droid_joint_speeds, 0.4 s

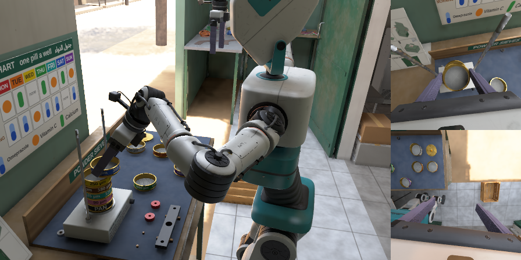R joints 166 52 -138 80 126 -115 17, 373 -414 1279, 0 0 -100, 0 -100 0, 128. L joints 121 82 -105 126 75 -78 53, 474 369 1082, 57 7 -82, 13 -99 1, 82. Torso joints 385. Base. Camera -41 1078 1596, 29 -86 -43, -94 -33 3

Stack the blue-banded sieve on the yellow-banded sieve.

[0.01, 0.01, 0.00, 0.02, 0.00, 0.00, 0.01, 0.00, 0.05, -0.17, -0.17, -0.25, -0.01, 0.12, 0.00, 0.44, 0.003, 0.000, 0.000, 0.000]
